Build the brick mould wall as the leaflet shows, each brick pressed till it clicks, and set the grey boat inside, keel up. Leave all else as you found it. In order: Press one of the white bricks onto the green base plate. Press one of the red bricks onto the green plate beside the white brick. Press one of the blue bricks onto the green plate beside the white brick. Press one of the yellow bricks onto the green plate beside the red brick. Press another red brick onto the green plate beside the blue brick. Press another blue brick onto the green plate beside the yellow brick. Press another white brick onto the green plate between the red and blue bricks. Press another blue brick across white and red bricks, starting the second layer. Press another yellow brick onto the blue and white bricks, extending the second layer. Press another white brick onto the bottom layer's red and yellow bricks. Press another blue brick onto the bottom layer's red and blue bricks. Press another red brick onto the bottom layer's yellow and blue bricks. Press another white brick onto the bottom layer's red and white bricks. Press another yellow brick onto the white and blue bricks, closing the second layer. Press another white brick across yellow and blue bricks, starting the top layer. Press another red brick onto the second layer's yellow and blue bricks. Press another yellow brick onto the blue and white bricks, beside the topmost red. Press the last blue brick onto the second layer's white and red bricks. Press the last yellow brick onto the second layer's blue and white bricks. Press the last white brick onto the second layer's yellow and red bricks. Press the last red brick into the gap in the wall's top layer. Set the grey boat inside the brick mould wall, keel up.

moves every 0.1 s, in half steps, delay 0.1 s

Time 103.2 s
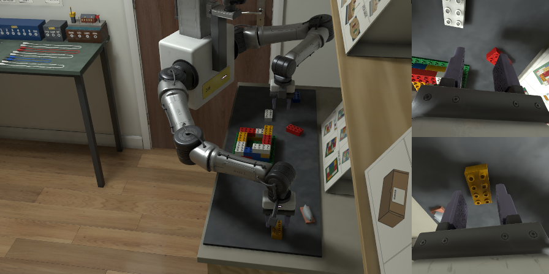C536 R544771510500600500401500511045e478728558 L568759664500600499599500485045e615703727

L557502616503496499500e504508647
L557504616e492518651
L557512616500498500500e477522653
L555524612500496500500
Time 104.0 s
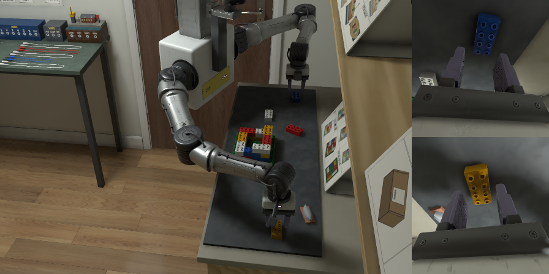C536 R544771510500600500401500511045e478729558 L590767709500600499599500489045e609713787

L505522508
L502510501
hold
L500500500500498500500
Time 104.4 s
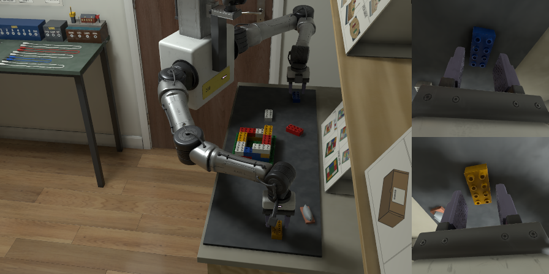C536 R544771510500600500401500511045e478729558 L591771711500600500599500489045e607716791

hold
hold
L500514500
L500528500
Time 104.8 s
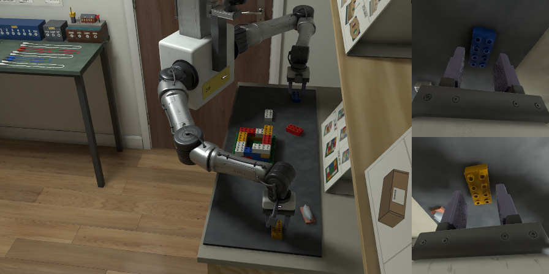C536 R544771510500600500401500511045e478729558 L591771711500600500599500490045e607716791

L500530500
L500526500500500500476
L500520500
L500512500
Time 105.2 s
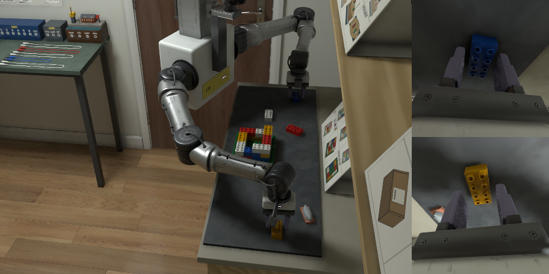C536 R544771510500600500401500511045e478729558 L591777711500600500599500490045e608719790

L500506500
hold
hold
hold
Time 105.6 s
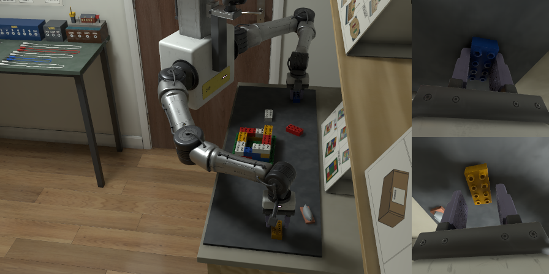C536 R544771510500600500401500511045e478729558 L591778711500600500599500490031e608719790

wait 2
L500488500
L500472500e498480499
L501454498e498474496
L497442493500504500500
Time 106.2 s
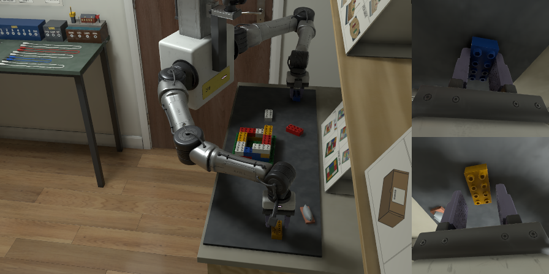C536 R544771510500600500401500511045e478728558 L591776711500600500599500490030e608718790

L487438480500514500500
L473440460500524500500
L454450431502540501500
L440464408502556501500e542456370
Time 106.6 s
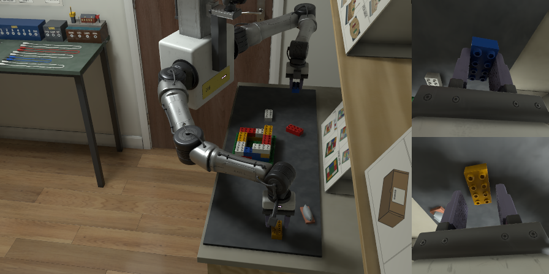C536 R544771510500600500401500511045e478728558 L588763706500600500598500480030e610712785

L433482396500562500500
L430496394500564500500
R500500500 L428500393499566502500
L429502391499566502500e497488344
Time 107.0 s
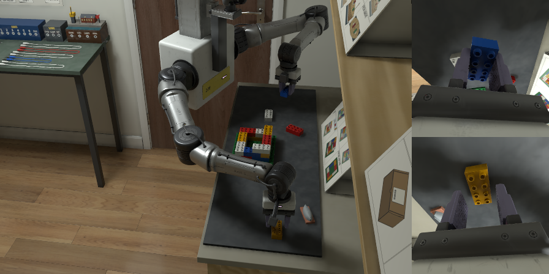C536 R544771510500600500401500511045e478729558 L576758688500600501584500445030e617704754

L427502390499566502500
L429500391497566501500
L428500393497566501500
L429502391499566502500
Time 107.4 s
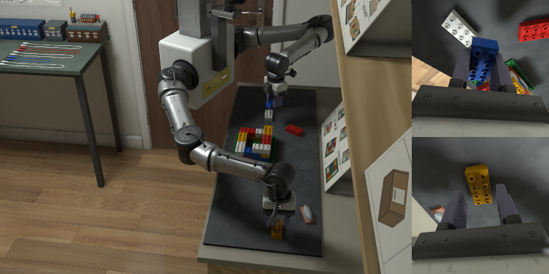C536 R544771510500600500401500511045e478728558 L558758662500600501541501409030e614703721

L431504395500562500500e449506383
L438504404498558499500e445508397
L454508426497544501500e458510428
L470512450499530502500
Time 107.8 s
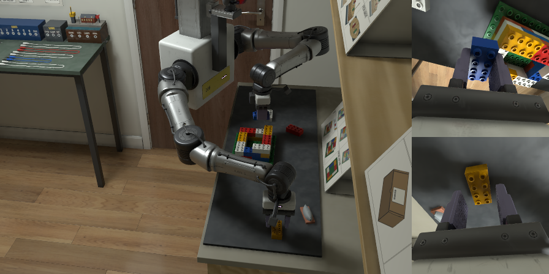C536 R544771510500600500401500511045e478728558 L543758640501600501495501400030e603705695

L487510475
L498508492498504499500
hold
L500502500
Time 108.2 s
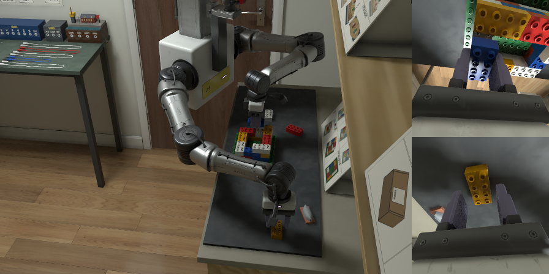C536 R544771510500600500401500511045e478728558 L539760633500600500482500402030e598706689

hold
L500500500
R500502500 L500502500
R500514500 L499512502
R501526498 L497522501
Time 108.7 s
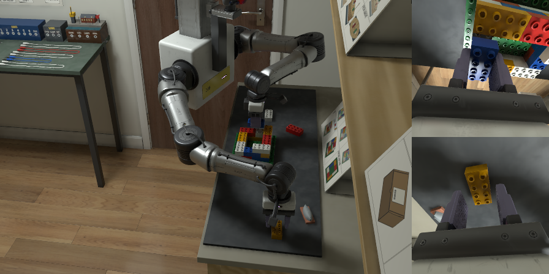C536 R544771510500600500401500511045e478728558 L539761633500600500482500402030e598707689

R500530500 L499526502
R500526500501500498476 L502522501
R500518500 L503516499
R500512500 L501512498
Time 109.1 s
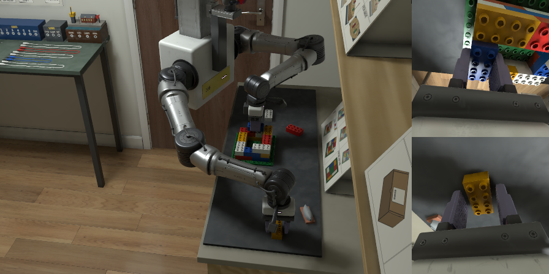C536 R544777510501600500401500512045e478731558 L539766634500600500482500402030e598709688

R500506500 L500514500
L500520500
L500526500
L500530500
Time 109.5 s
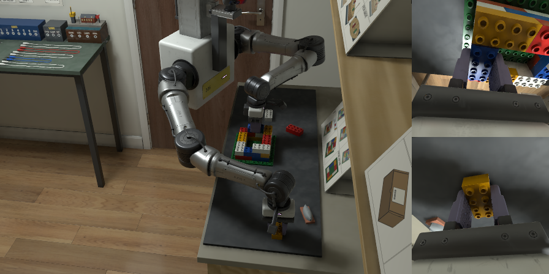C536 R545778509501600500401501511031e478732558 L539767634500600500482500402030e599710688

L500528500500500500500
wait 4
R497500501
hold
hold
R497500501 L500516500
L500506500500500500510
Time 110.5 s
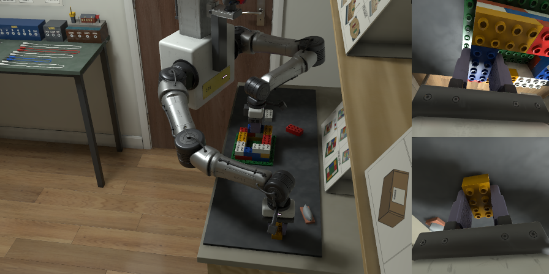C536 R545778509501600500401501511030e478732558 L539767634500600500482500402030e599711688

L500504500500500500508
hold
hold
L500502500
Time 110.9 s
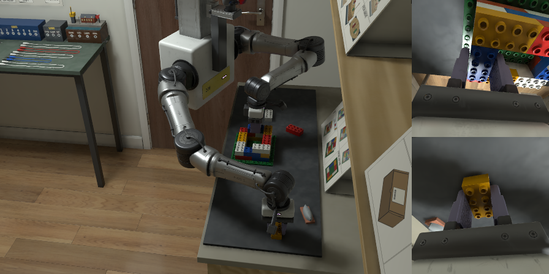C536 R544778510501600500401501511030e478732558 L539768634500600500482500402037e599711688

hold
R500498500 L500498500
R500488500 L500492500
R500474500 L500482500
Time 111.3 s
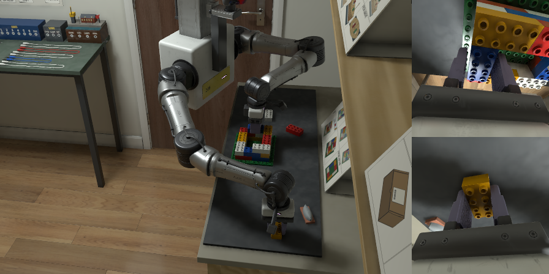C536 R544778510501600500401501511030e478732558 L539767634500600500482500402038e599711688

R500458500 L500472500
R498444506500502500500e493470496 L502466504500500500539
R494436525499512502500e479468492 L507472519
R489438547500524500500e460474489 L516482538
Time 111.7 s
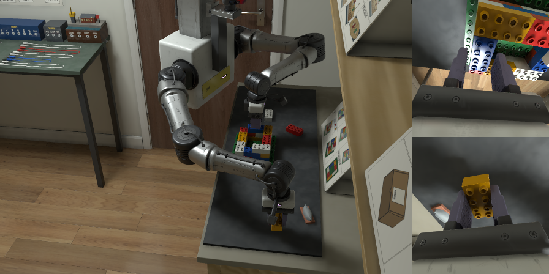C536 R544767511501600500401501513030e477728558 L539761634500600500482500402038e599708689

R481452583502540501500 L524492567502498501500
R476466610502554501500 L533498587
R473484625502562501500 L537506599500498500500
R473496629503566499500 L539512603501496498500e542500590
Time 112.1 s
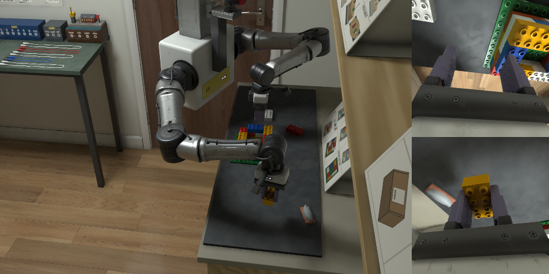C536 R540758530500600499410501545030e465724556 L545759650500600500483500402073e606706700

R472500631503566499500 L539524600e538506593
R471502633504566500500 L535532591e532516589
R471502633504566500500 L525538570502498501500e523526569
R472500631502566501500 L516538546e514526545
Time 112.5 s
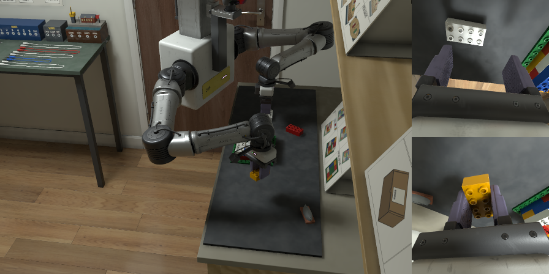C536 R534758558501600499442501582030e454725556 L553765670500600500484500401077e614708720

R473500629502566501500 L509532523
R475502631502566501500 L505522508
R474504628502564501500 L502510501
R476504617503558499500
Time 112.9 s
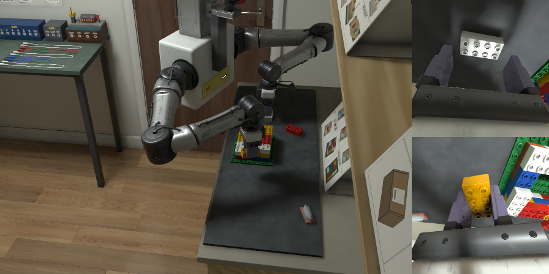C536 R528758586500600499488501599030e453726556 L555771674500600500485500401077e617713726

R481508590503544499500
R488512561502530501500
R492510531502516501500
R498508511
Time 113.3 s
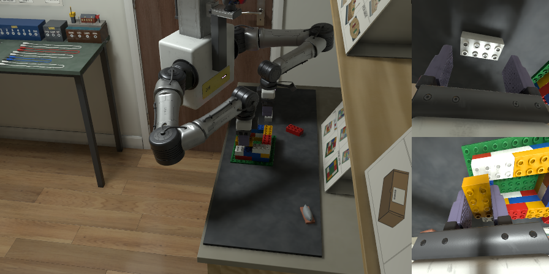C536 R525759603500600499517501599030e459727556 L555771674500600501485500401077e617713726

hold
hold
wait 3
R503500499
hold
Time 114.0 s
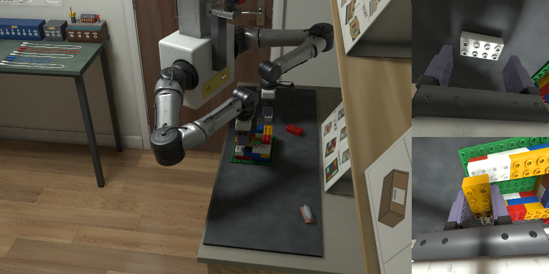C536 R525760603500600500518500598030e460727556 L555771674500600500485500401077e617713726

hold
hold
R496512502 L500514500
R496524502 L500528500
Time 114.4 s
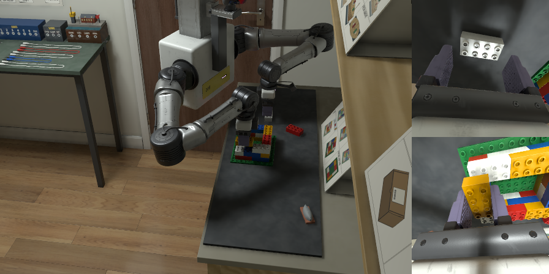C536 R525760603500600500518500598030e460727556 L555771674500600500485500401077e617713726

R497526501500502500500 L497532501
R500522500 L499528502498500499476
R503516499 L500520500
R502512501 L500512500500500500500
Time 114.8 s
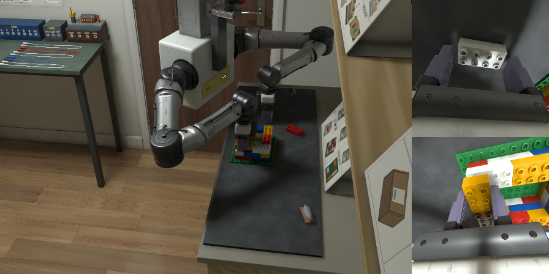C536 R525765604500600500519500598030e459730556 L555777674500600500485500401077e617718726

R500514500
R500520500
R500526500
R500528500
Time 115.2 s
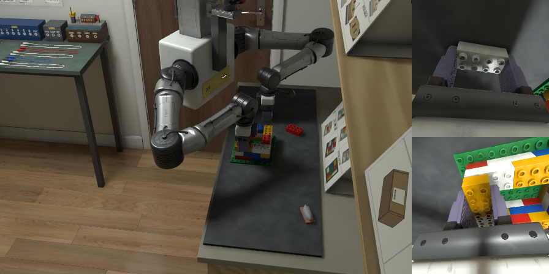C536 R525767604500600500519500598030e459731556 L555778674500600500485500401063e617719726

R500528500
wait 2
R500516500
R498506499499500502510
R498504499499500502508
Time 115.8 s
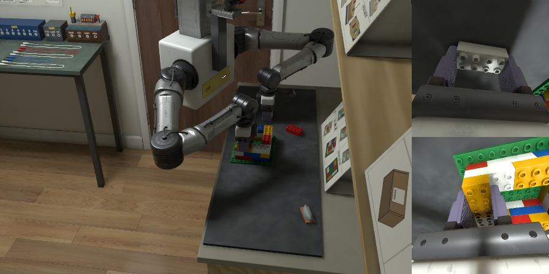C536 R525767604501600500518500598030e459731556 L555778674500600500485500401062e617719725

hold
R500502500
R500500500
hold
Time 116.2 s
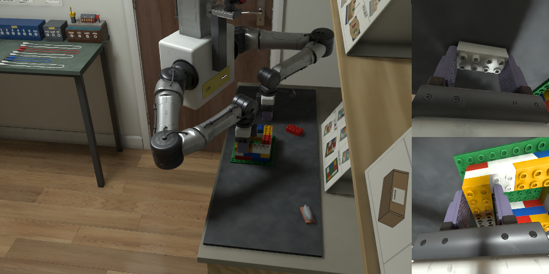C536 R525768604500600500518500598038e459731556 L555778674500600500485500401062e617719726

R500498500
R500492500 L500490500
R500482500 L500474500
R501472498 L501456498
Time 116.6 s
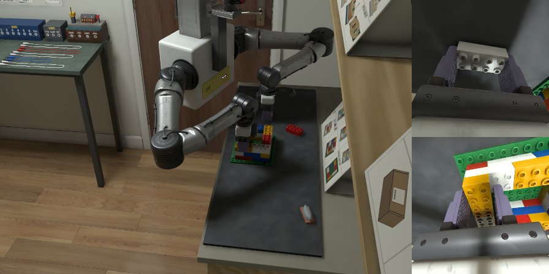C536 R525766604500600500518500598038e459731556 L555777674500600500485500401062e617718726

R503466495501496498504 L497444493
R509472478500486500500 L487438480e491450480
R518482452500472500500e487484499 L471440460
R532490423500454500500 L453450432500502500500
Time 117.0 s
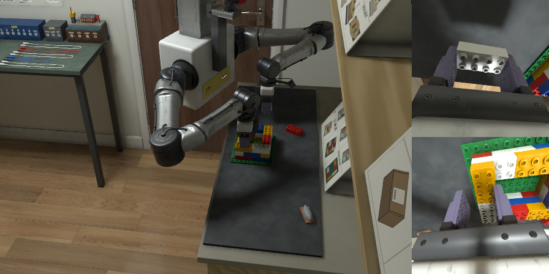C536 R526760600500600500511500599038e459728556 L553764671500600500485500401062e616710724

R542496399500438500500 L437464408
R547502383500430500500 L427482398500502500500
R550502380500428500500 L426494396
R550500380498426499500 L429502399499504502500
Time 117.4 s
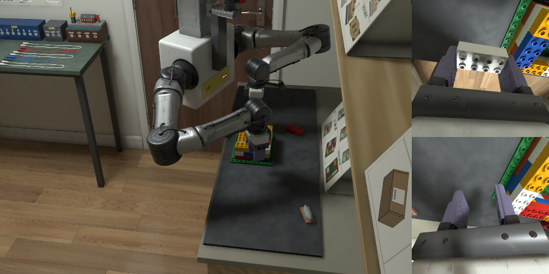C536 R535759578500600501465499594042e457727556 L539758652501600501484501401062e606704702

R552500379498424499500 L434506406e433502411
R552500379498426499500e544494502 L450508429
R552502379498426499500e547490504 L469510452
R552504379497426498500e562490506 L486510477
